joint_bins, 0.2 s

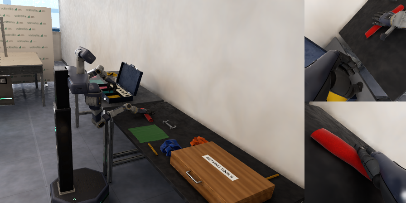R joints -57 35 40 71 -52 -42 35, 627 26 824, 43 -2 -90, 90 -6 43, 30, tips 55 104 76, 27 143 97, 4 154 102, -18 146 96, -40 123 86. L joints 85 80 -58 131 81 -90 33, 367 272 1033, 0 0 -100, -99 14 0, 25, tips 15 -27 124, 21 -66 125, 4 -67 125, -13 -67 121, -28 -69 109. Torso joints 534. Base. Camera -304 -1887 1799, 43 83 -35, 90 -43 8

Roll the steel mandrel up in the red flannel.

133 133 127 121 127 131 126 85 128 128 128 128 128 128 128 128 128 128 128 127 128 128 128 128 128 128 128 128 128 128 66 128 128 128 128 128 128 128 128 128 128 128 128 128 128 128 128 128 128 128
